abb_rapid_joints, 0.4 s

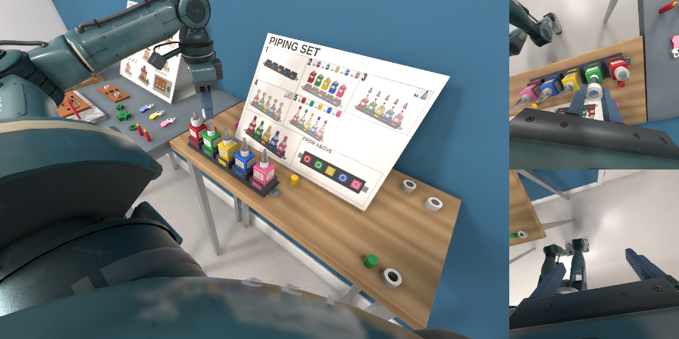R joints 119 80 -82 127 -62 115 -127, 287 -326 242, 0 0 -100, 0 -100 0, 110. L joints 84 86 -71 103 93 -103 168, 376 466 142, 0 -1 -100, 49 87 -1, 28. Torso joints 362. Base. Camera 89 54 431, 52 47 -72, 67 -75 0
T_ROB_R: MoveAbsJ [119.0,80.0,-82.2,126.9,-62.4,114.9,-126.7], vmax, fine, tool0;
T_ROB_R: g_MoveTo 110.0;
T_ROB_L: MoveAbsJ [84.5,85.7,-70.8,103.0,93.2,-103.3,168.4], vmax, fine, tool0;
T_ROB_L: g_MoveTo 27.9;
Set_torso [361.7];
Set_base [0.0,0.0,0.0];

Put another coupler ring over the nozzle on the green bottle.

T_ROB_L: MoveAbsJ [81.8,86.6,-72.4,104.6,91.7,-99.3,168.9], vmax, fine, tool0;
T_ROB_L: g_MoveTo 22.0;
Set_base [0.0,0.1,0.0];
